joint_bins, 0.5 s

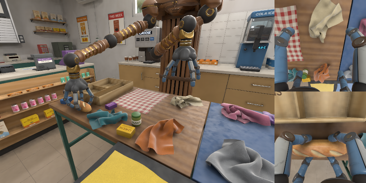R joints 26 67 -83 42 69 -77 -30, 869 -315 32, 0 0 -100, 69 73 0, 75, tips 0 -48 177, 47 -1 177, 0 46 177, -46 0 177. L joints -66 52 85 129 -61 -116 -99, 520 216 199, 0 0 -100, -71 71 0, 195, tips 0 110 179, 110 0 179, 0 -110 179, -110 0 179. Torso joints 436. Base. Camera 1256 401 391, -77 -53 -36, -56 83 -2

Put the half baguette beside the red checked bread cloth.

139 137 132 154 127 110 139 97 128 126 128 131 128 129 128 130 129 126 128 129 128 128 128 128 128 128 128 255 128 128 128 128 128 128 128 128 128 128 128 128 128 128 128 128
